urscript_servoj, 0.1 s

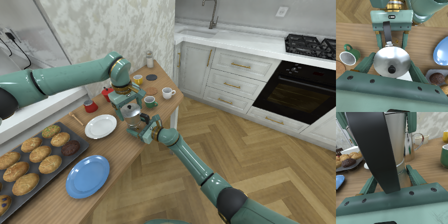R joints 29 -8 -39 67 -107 31 -83, 516 184 39, 43 89 -13, 90 -44 0, 76. L joints 92 37 -90 92 -127 106 72, 516 184 130, 1 0 -100, -77 64 -1, 88. Torso joints 341. Base. Camera 144 4 528, 69 3 -72, 5 -100 0
servoj([0.5053, -0.1459, -0.6734, 1.1738, -1.8665, 0.5339, -1.4496]) # right
rq_move(79) # right
servoj([1.6113, 0.6441, -1.5637, 1.6130, -2.2241, 1.8516, 1.2610]) # left
rq_move(52) # left
set_torso([0.341])
set_base([0.000, 0.000, 0.0000])

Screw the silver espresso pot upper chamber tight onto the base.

servoj([0.5052, -0.1423, -0.6748, 1.1770, -1.8683, 0.5371, -1.4476]) # right
rq_move(102) # right
servoj([1.6519, 0.6457, -1.6257, 1.6083, -2.1642, 1.7922, 0.8137]) # left
rq_move(75) # left
